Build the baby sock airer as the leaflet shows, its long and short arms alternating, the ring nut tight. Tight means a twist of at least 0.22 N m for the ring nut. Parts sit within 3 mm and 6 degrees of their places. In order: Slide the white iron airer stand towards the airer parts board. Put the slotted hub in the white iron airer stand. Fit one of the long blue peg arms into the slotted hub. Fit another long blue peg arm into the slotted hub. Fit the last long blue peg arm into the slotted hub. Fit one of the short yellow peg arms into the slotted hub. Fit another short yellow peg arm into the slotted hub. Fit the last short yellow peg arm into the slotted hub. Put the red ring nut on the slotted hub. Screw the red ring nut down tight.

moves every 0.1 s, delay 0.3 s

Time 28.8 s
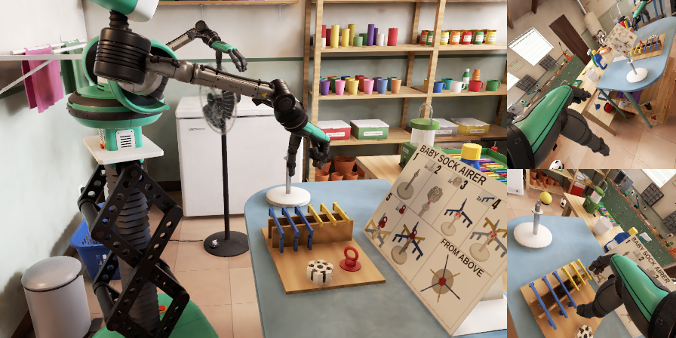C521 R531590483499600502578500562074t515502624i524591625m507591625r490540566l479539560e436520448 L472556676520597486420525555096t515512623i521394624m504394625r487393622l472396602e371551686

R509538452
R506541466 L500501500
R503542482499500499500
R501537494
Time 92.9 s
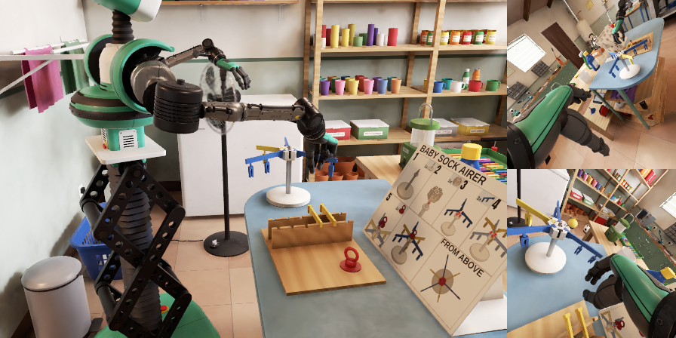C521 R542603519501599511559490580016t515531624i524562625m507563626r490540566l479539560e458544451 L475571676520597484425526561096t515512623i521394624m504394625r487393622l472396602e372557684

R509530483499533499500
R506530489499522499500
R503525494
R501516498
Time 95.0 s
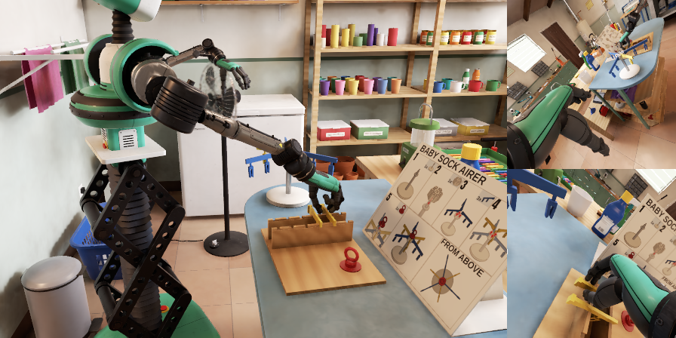C521 R548628506509599507598490518014t515533624i524561625m507562626r490540566l479539560e460543452 L475571677520597484425526561096t515512623i521394624m504394625r487393622l472396602e372556684

Rt500504500i500495500m500494500
Rt500503499i499499499m500499499
Rt501508497i499497498m499497498r500500498l500500499
Rt501513495i499495498m499495497r500500497l501500497
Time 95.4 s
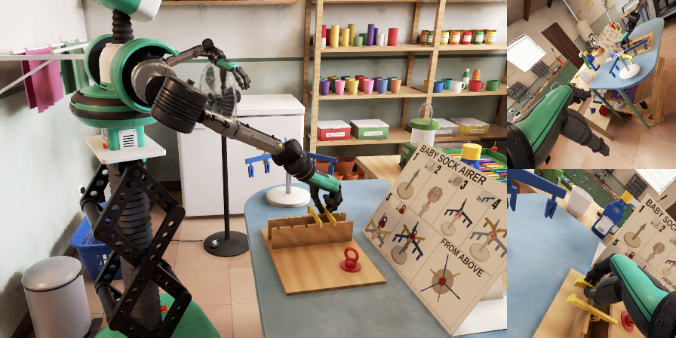C521 R548628506509599507598490518004t515537625i524556626m507556626r490540566l479539560e460543452 L475571677520597484425526561096t515512623i521394624m504394625r487393622l472396602e372556684

Rt501513495i499494498m499494497
Ri498493498m499493497r500500497l501501497
R500495499r500500497
R500485499r500500497l500500498
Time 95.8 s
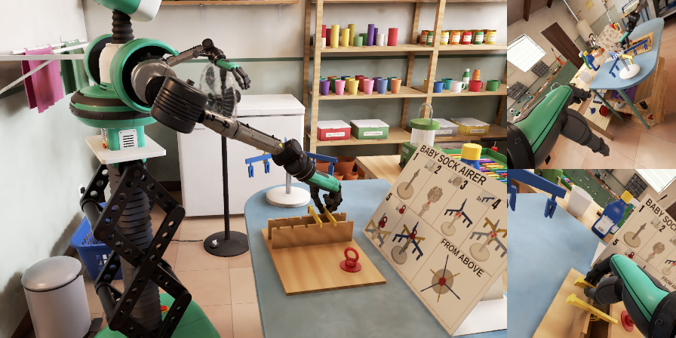C521 R548628506509599507598490518002t515538624i524555625m506555626r490541564l479539558e460543452 L475571677520597484425526561096t515512623i521394624m504394625r487393622l472396602e372556684

R500471500t502510497i499495498m500494497r500500497l500500498
R500458501t501509498m500496498l500500498
R498448504r500501497l500501498
R496444510t501511496m500495497l500501498
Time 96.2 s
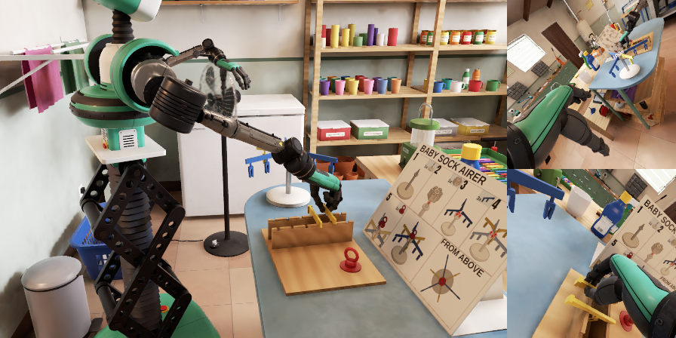C521 R548626506509599507598490517001t515538624i523555626m506555625r490540561l479540555e459543451 L475571676520597484425526561096t515512623i521394624m504394625r487393622l472396602e372556684

R491445520500502500500t502512496
R486450533500505500500t502513495i499494498m500494497r499501499l500501499e503501501
R481457544500506501500l500501499e514503505
R479463551500507501500r499501499
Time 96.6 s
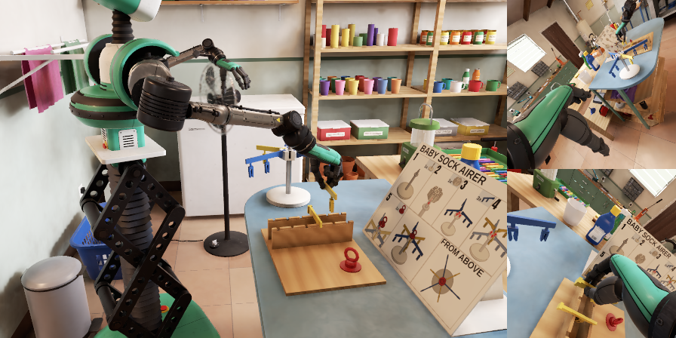C521 R547606507510599507598489517002t515538625i523555625m506555625r490541557l479541552e453541449 L475571676520597484425526561096t515512623i521394624m504394625r487393622l472396602e372556684

R477471554499508500500t501512496r500501499
R476480557499508500500
R476489557500508500500
R476498556500508501500
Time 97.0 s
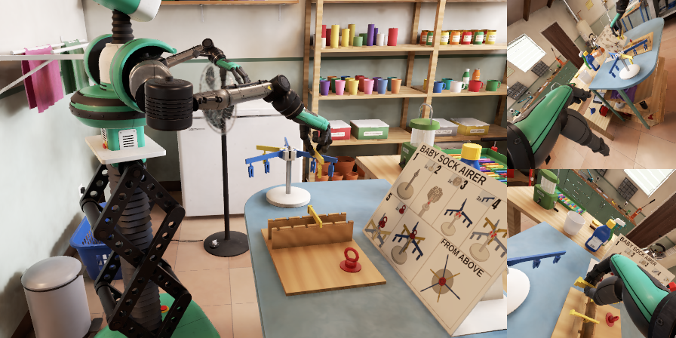C521 R540588523510599507599490509001t515538624i524555626m507555625r490542556l478542551e457541451 L475571676520597484425526561096t515512623i521394624m504394625r487393622l472396602e372556684

R480508546500506500500
R486520531499504500500
R493525516
R497524506t501509497i499496498m499495498
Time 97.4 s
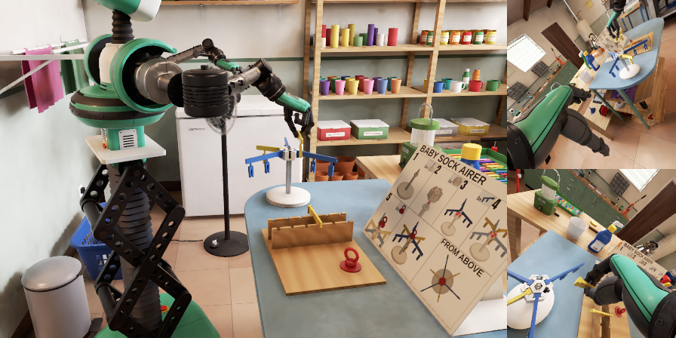C521 R531583546511599505599490498001t515538624i524555625m507555625r490543556l478542551e476537461 L475571676520597484425526561096t515512623i521394624m504394625r487393622l472396602e372556684

R499516500
R500507499501500500500
hold
hold
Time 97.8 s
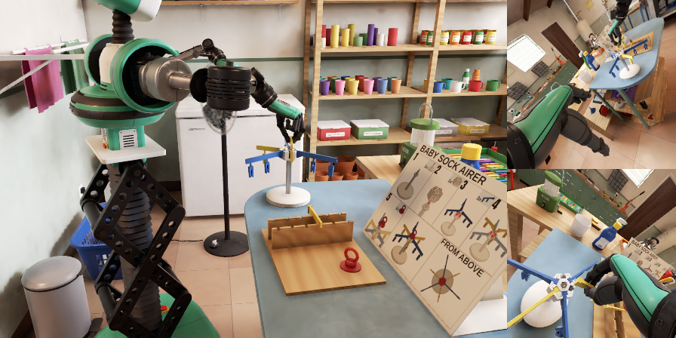C521 R527592555511599504599490494002t515538624i524555625m507555625r490543556l478542551e484537469 L475571677520597484425526561096t515512623i521394624m504394625r487393622l472396602e372556684

hold
R500501500500497501500
R500502500499495502500
R500503499499494502500
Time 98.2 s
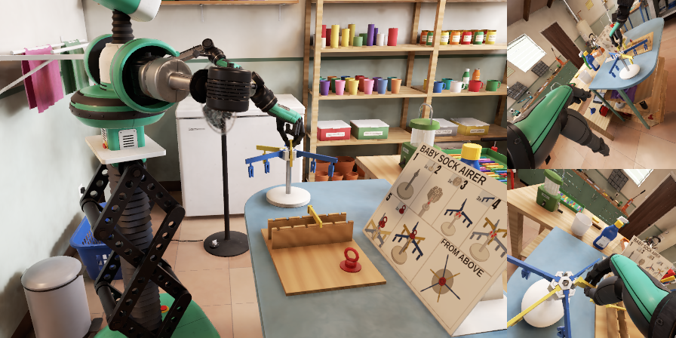C521 R527593554511599505599490494002t515538624i523555625m506555625r490543556l478542551e484538469 L475571677520597484425526561096t515512623i521394624m504394625r487393622l472396602e372556684

R500503499499495501500
R500505499500497501500
R500507500
R500508500
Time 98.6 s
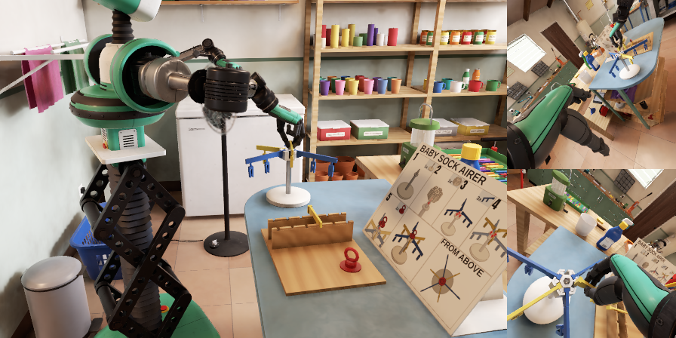C521 R527594554508600504600492501002t515538624i523555625m506555625r490543556l478542551e483538468 L475571676520597484425526561096t515512623i521394624m504394625r487393622l472396602e372556684

R500508500
hold
hold
hold
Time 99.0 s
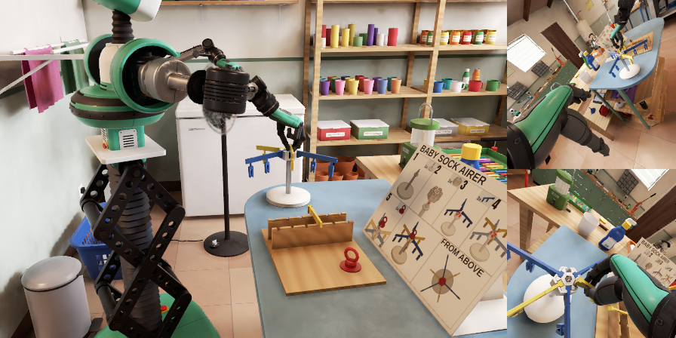C521 R527597554507600505600492502002t515538624i523555625m506555625r490543556l478542551e483538468 L475571676520597484425526561096t515512623i521394624m504394625r487393622l472396602e372556684

R500505500
R500511500
R500513499500499500500
R500511498500498500500
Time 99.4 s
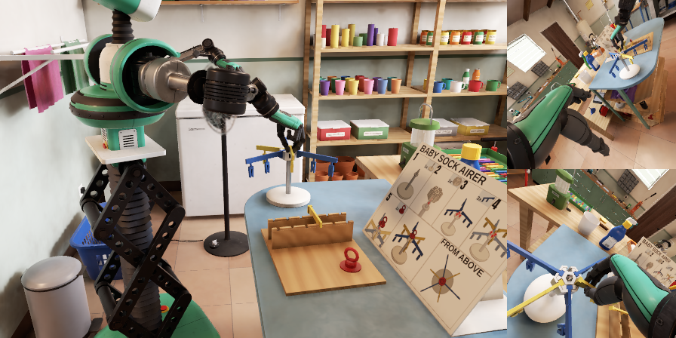C521 R527598554507600505600492502002t515538624i523555625m506555625r490543556l478542551e483539468 L475571676520597484425526561096t515512623i521394624m504394625r487393622l472396602e372556684

hold
R500502499
hold
Ri500496499
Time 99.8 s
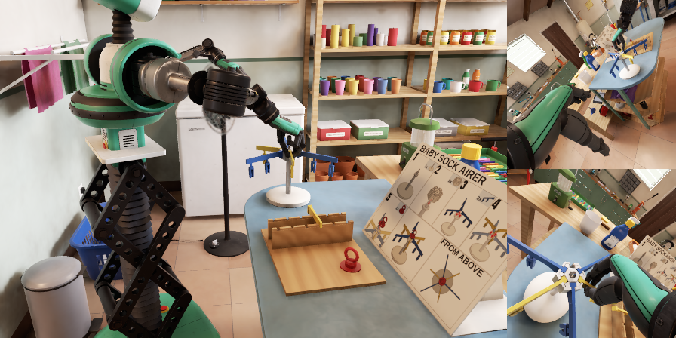C521 R527603554507600505600492504002t515538624i523555625m506555625r490543556l478542551e483540468 L475571677520597484425526561096t515512623i521394624m504394625r487393622l472396602e372556684

Rt500507498i500497499m500496498
Rt500502499i500499499m500499499
R500499500t500499500i499500500m500501500
Rt500499500i499501500m500501500
Rt500498500i500502500m500502500
Rt500498500i500503500m500503500
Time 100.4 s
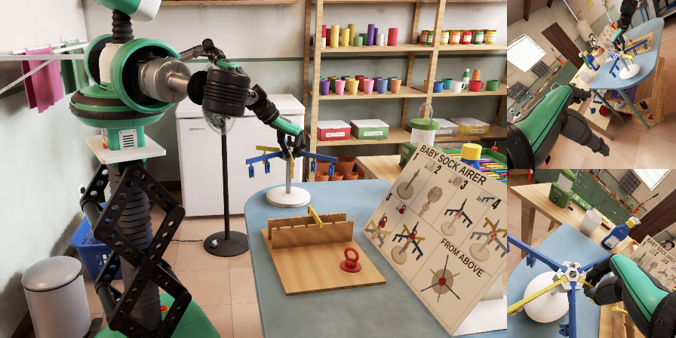C521 R527603554507600505600492504003t515537624i524556625m507555625r490543556l478542551e483540468 L475571677520597484425526561096t515512623i521394624m504394625r487393622l472396602e372556684

Rt500495500i500505500m500506500r500499501l500499501
Rt500496500r500497503
Ri500503500r500498506l501498505
R500498500l501499503
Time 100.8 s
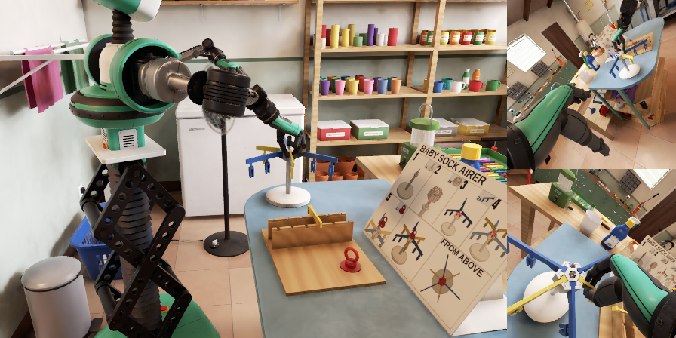C521 R527603554507600505600492504008t515535624i524558625m507558625r490543556l478542551e483540468 L475571676520597484425526561096t515512623i521394624m504394625r487393622l472396602e372556684

R500489499r500500503l501499505
R501479496r500500502l500499504
R504475480500498499500r500500502l500499504
R509478461500497499500r500500502l500500502
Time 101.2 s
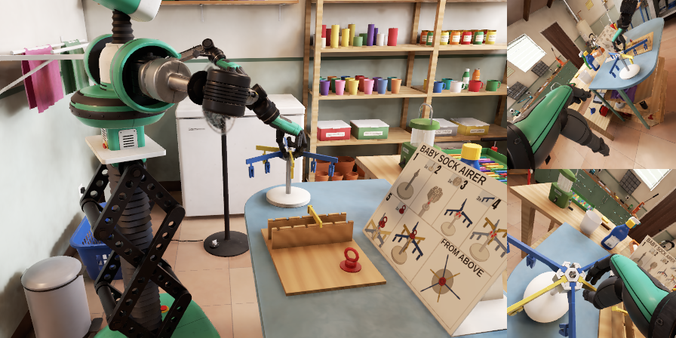C521 R527602554507600505600492504016t515532624i524562625m507562625r490540562l479540555e483540468 L475571676520597484425526561096t515512623i521394624m504394625r487393622l472396602e372556684

R512486445501496499500r500500502e445504461
R514496437501495499500r500500502e440508465 Le501501500
R514512437501495500500e443510473
R514524442501495499500
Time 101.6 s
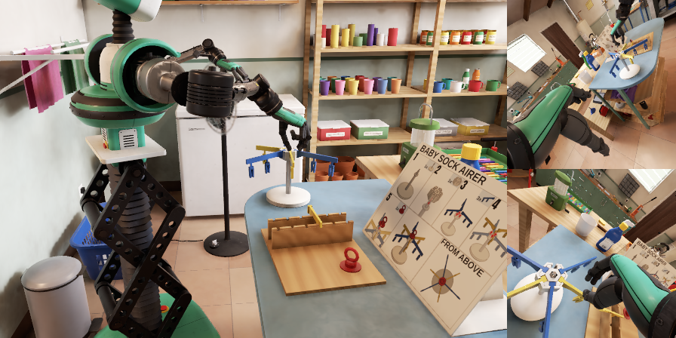C521 R530593544508600505599491507016t515532624i524562625m507562625r490540564l478539559e475539461 L475571677520597484425526561096t515512623i521394624m504394625r487393622l472396602e372556684

R513537449501496499500
R511543455500497499500
R508544465500498499500
R505542476e499502500 Le500500500
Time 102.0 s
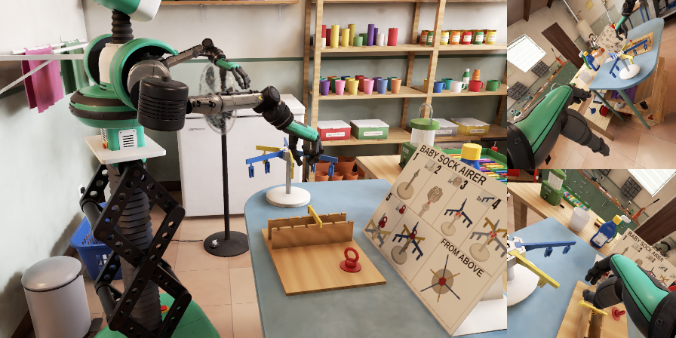C521 R535599519509599506599490514016t515531624i524562625m507562625r490540566l478539559e453541449 L475570676520597484425526561096t515512623i521394624m504394625r487393622l472396602e372557684

R503533488500499500500e505505502
R501523496
R500512500
hold
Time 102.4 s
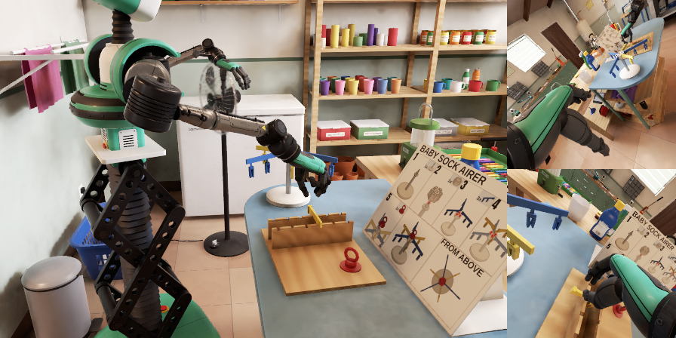C521 R538617506509599507598490517016t515531624i524562625m507562625r490540566l478539559e448541448 L475571676520597484425526561096t515512623i521394624m504394625r487393622l472396602e372557684

hold
hold
hold
R500508499
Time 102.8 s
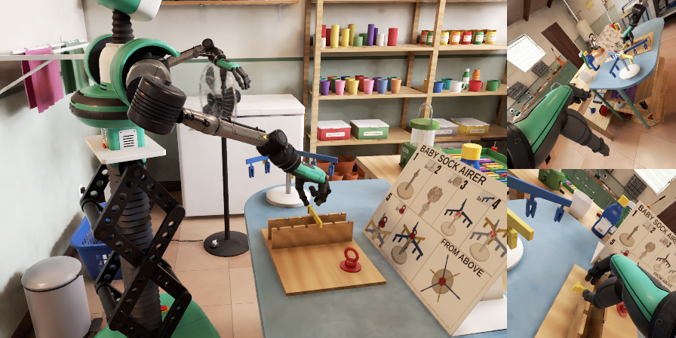C521 R538622506509599507598490517016t515531624i524562625m507562625r490540566l478539559e450542448 L475571677520597484425526561096t515512623i521394624m504394625r487393622l472396602e372557684

R501517498500501500500
R501518497
R501511496
R500505497
hold
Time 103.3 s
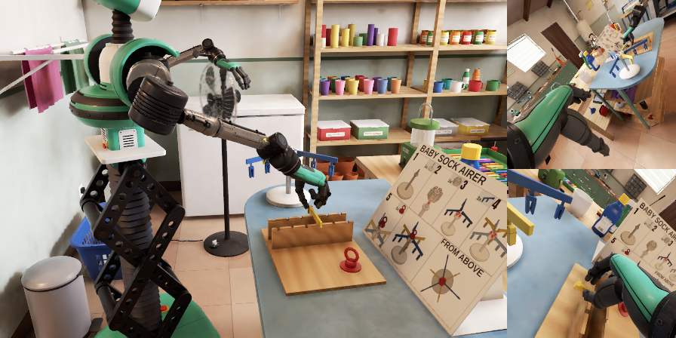C521 R538625505509599507598490517016t515531624i524562625m507562625r490540566l478539559e451542449 L475571676520597484425526561096t515512623i521394624m504394625r487393622l472396602e372557684

hold
hold
R501500499t500503500i500498500m500497500
R501500498t500505500i500496500m500494500
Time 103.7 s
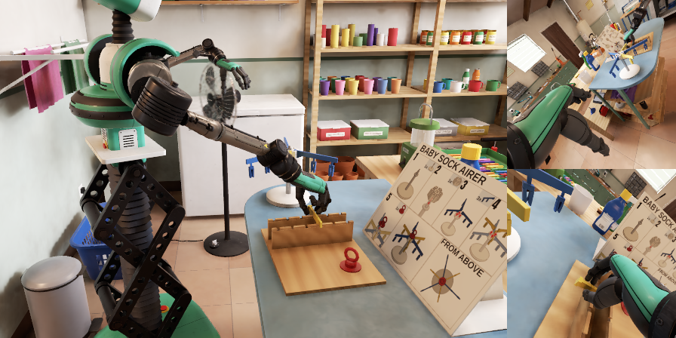C521 R538628504509599507598490517016t515531624i524562625m507562625r490540566l478539559e452543449 L475571676520597484425526561096t515512623i521394624m504394625r487393622l472396602e372557684

Ri500496500
Rt500504500i500495500m499494499
Rt500504500i500495500m499494499
Rt500504500i500495500m500494500
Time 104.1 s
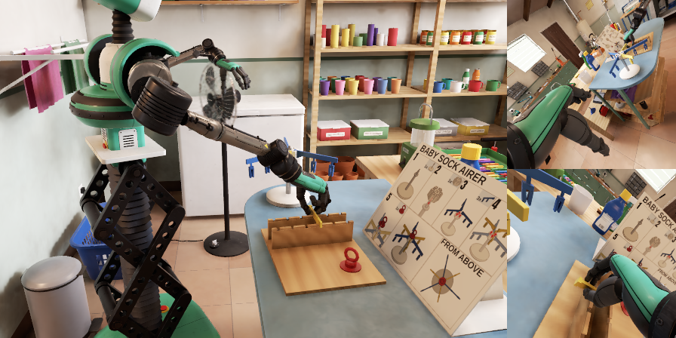C521 R539628504509599507598490517009t515535624i524559625m507559626r490540566l478539559e452543449 L475571677520597484425526561096t515512623i521394624m504394625r487393622l472396602e372557684

Rt500499500i500498500m500497500
Rt500505498i499498499m500498498
Rt501511496i499496498m499496497r500501498l501500498
Rt501515495i499495498m499495497r500500497
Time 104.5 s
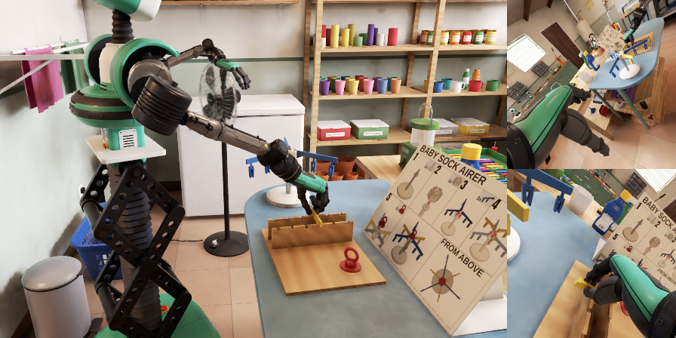C521 R539628504509599507598490517003t515537625i524555626m507555626r490540566l478539559e452543449 L475571677520597484425526561096t515512623i521394624m504394625r487393622l472396602e372557684

R500498499m499494497r500500497l501500497
R500488499i499494498m499493497r500500497
R500476499t501512496r500500497l501500498
R500460500t501510497i499495498m500494497r500500497l500500498
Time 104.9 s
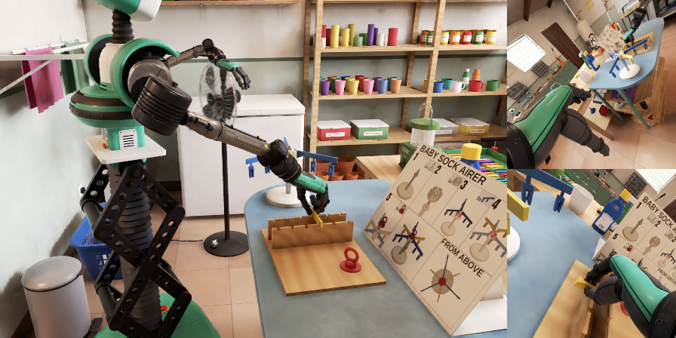C521 R539628504509599507598490517002t515538624i524555625m506555625r490540563l479539558e452543449 L475571677520597484425526561096t515512623i521394624m504394625r487393622l472396602e372557684

R499449503501498500500t501508498m500496498r500500497l500500498
R499442513500490500500t501509497m500495498l500500498e486493497 Le500500500
R499442524500480500500t501511496r500501498l500501498e496495499 Le499500500
R499449539500468500500t502513495m499494497r500501498l500501498e510496503
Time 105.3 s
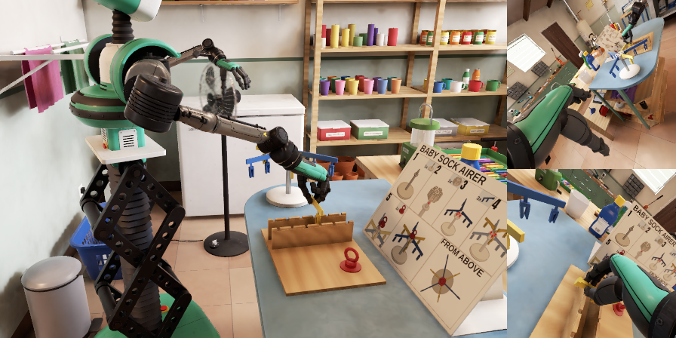C521 R539616504509599507598490516002t515538624i524555625m506555625r490540560l479539555e448541448 L475571676520597484425526561096t515512623i521394624m504394625r487393622l472396602e372557684

R499458550501459500500i498494498e524499507
R499465556501454500500r499501499l500501499e537501511 Le500498501
R499471557501453500500t501512496m500494497l500501499
R498478557501453500500r500501499
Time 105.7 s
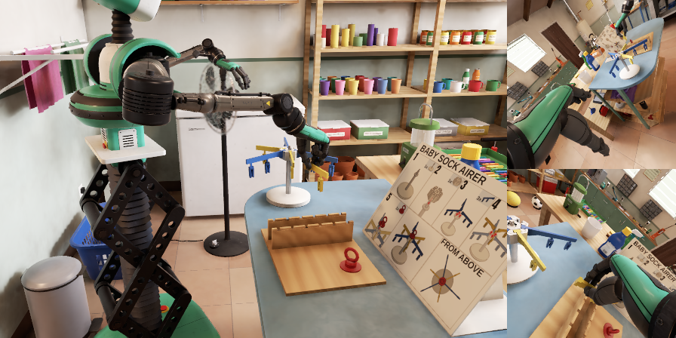C521 R538595515507599509588490547001t515538624i524555625m506555625r490541557l479540552e446538447 L475570676520597484425526561096t515512623i521394624m504394625r487393622l472396602e372556684

R499481557501453500500
R499490557501453500500
R499495557501453500500r499501499
R498499556501453500500e556495557
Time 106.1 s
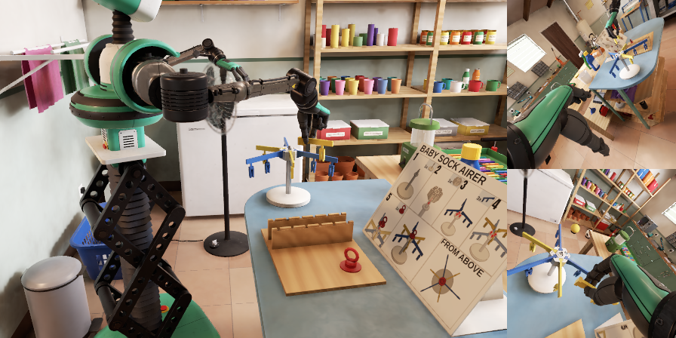C521 R537584537500599511542490590001t515538624i523555625m506555625r490542556l478541551e463539453 L475571676520597484425526561096t515512623i521394624m504394625r487393622l472396602e372556685

R498503554501455500500e551495565
R498513544501464500500
R498523531500476500500
R498526515500488499500
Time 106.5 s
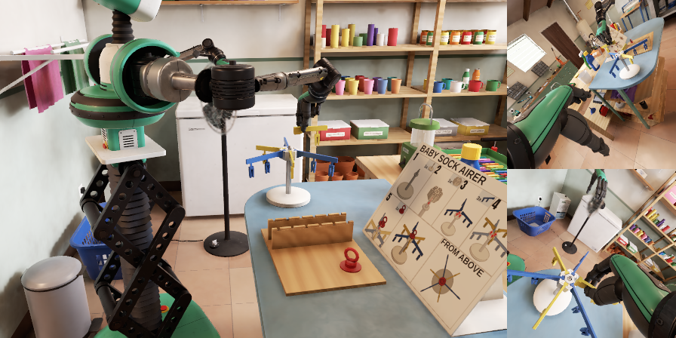C521 R536582560492599509477490597001t515538624i523555625m506555625r490542556l478541551e487537472 L475571676520597484425526561096t515512623i521394624m504394625r487393622l472396602e372556685

R500522504
R500513499
R500505499500500500500t501508497i500496498m500496498r500501500
hold
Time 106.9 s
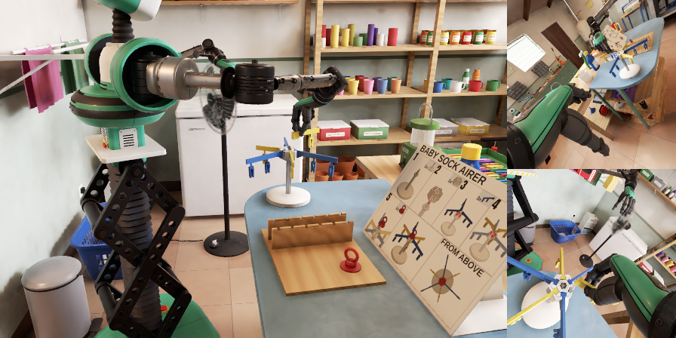C521 R536591571490599506449490586001t515538624i523555625m506555625r489542556l478541551e498538490 L475571677520597484425526561096t515512623i521394624m504394625r487393622l472396602e372556684

hold
Ri499496499
hold
R500500499500500499500
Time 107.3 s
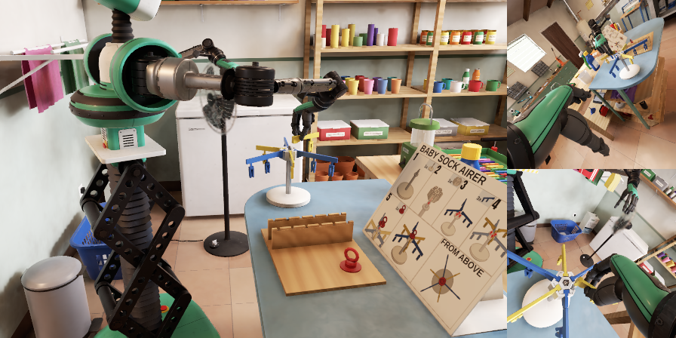C521 R536593571490599506449490585002t515538624i524555625m507555625r490543556l478541551e498539491 L475571676520597484425526561096t515512623i521394624m504394625r487393622l472396602e372556684

R500502500500499497500
R500504500500499496500
R500506500
R500507499
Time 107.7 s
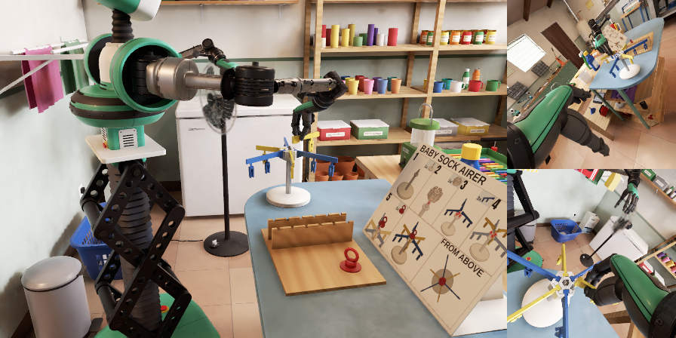C521 R536593571491599506449490585002t515538624i524555625m507555625r490543556l478541551e498539491 L475571676520597484425526561096t515512623i521394624m504394625r487393622l472396602e372556684

R500507500
R500507500
R500507500
R500505500
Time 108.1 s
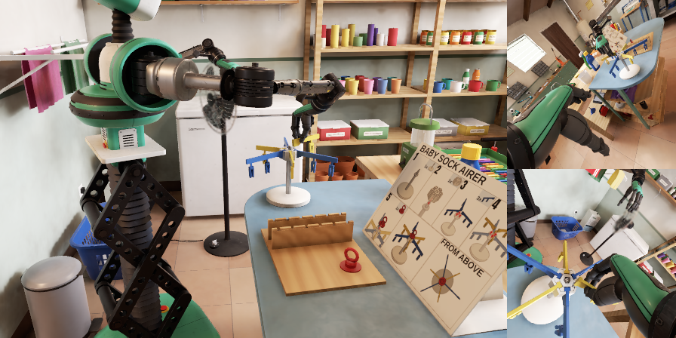C521 R536596571494600506448492585002t515538624i524555625m507555625r490543556l478541551e498540490 L475571677520597484425526561096t515512623i521394624m504394625r487393622l472396602e372556684

hold
hold
R500500500
hold
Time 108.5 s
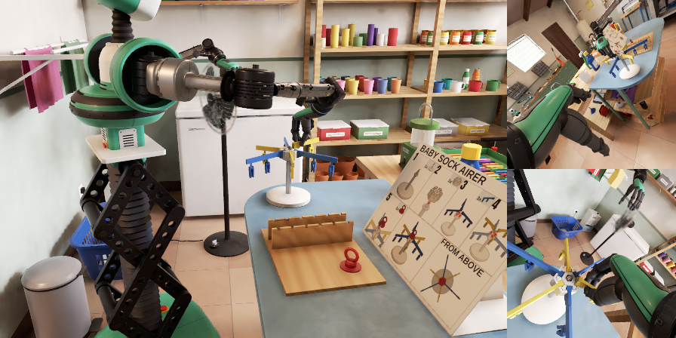C521 R536599571494600506448492585002t515538624i524555625m507555625r490543556l478541551e498541490 L475571676520597484425526561096t515512623i521394624m504394625r487393622l472396602e372556684

R500503500
R500508500
R500512500
R501512501
R501509501e501499502
hold
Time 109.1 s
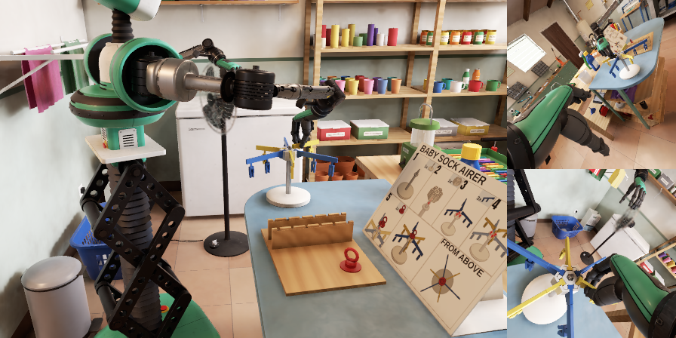C521 R536601571494600506448492585002t515538624i524555625m507555625r490543556l478541551e498542491 L475571676520597484425526561096t515512623i521394624m504394625r487393622l472396602e372556684

hold
Rt500510497i499495498m499495497
Rt500512497i499494498m499494497
R501500500t500506499i499497499m500497499
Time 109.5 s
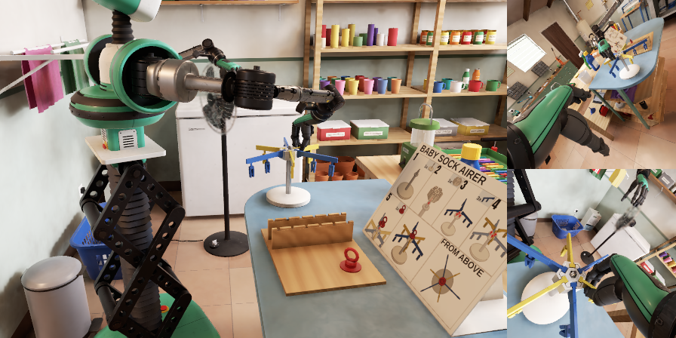C521 R536604571494600506448492585002t516538624i524555625m507555625r490543556l478541551e498542492 L475571676520597484425526561096t515512623i521394624m504394625r487393622l472396602e372556685

R501499500t500500499i500501500m501500500
Rt500499500i500501500m500501500
Rt500498500i500501500m500502500
Rt500498500i500502500m500502500
Rt500497500i500503500m500503500
Rt500496500i500505500m500505500r500498503l500500502
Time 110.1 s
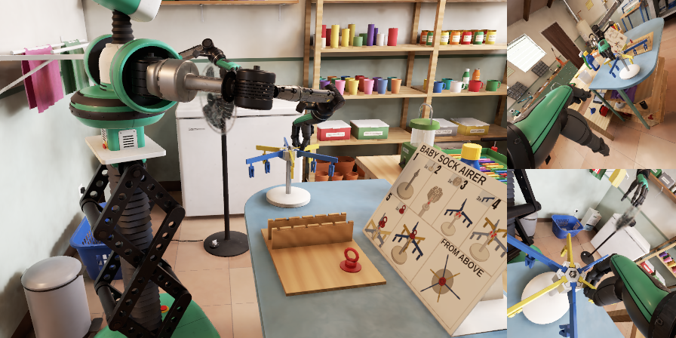C521 R536603571494600506448492585004t516537624i524556625m507556626r490543556l478541551e498542492 L475571676520597484425526561096t515512623i521394624m504394625r487393622l472396602e372556685

Rr500497504l500499503
Ri500503500r500498506l501498506
R500494500t500496500i500504500m499504500r500500504
R500484500t499491500i500509500m499509500r500500503l500500503
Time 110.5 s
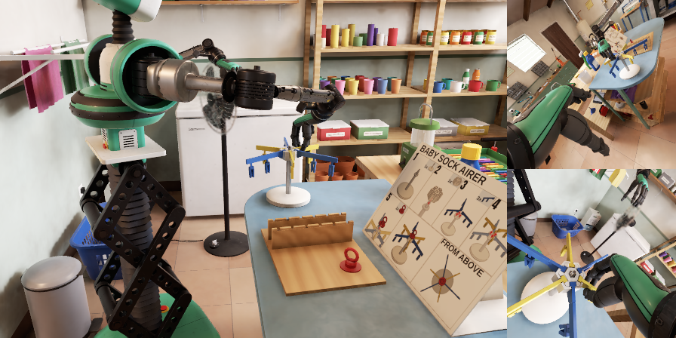C521 R536603571494600506448492585011t516533624i524559625m507560625r490543557l478541551e498542492 L475571677520597484425526561096t515512623i521394624m504394625r487393622l472396602e372556685

R502477490500503500500t499486500i500514500m500514500r500500502l500500502
R504477473499509499500t500488500i500512500m500512500r500500502
R508483454499515499500r500500502
R511489441499519499500r500500502l501500501
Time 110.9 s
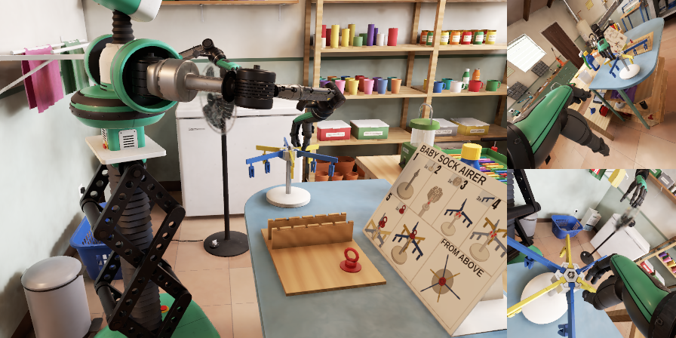C521 R536601571494600506448492585022t515528624i524565625m506566625r490541563l478539557e498541491 L475571677520597484425526561096t515512623i521394624m504394625r487393622l472396602e372556685

R512493434499521500500
R512494433499522500500
R512495434499522500500
R513496435498522500500
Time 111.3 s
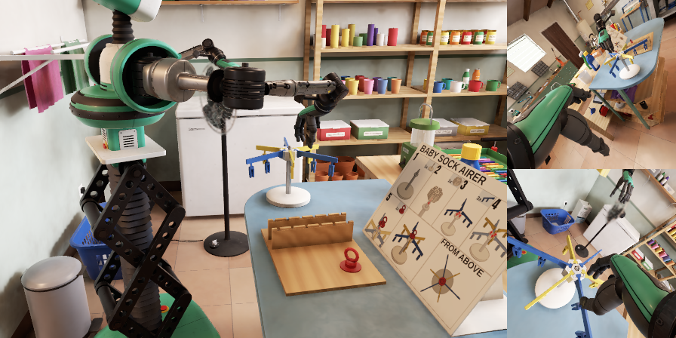C521 R539594555497600506465493593046t515517624i524577625m506578626r490541565l478539559e491539477 L475571677520597484425526561096t515512623i521394624m504394625r487393622l472396602e372556685

R512498435498522500500
R512503436498522500500
R512509437498521500500
R512516439498520500500
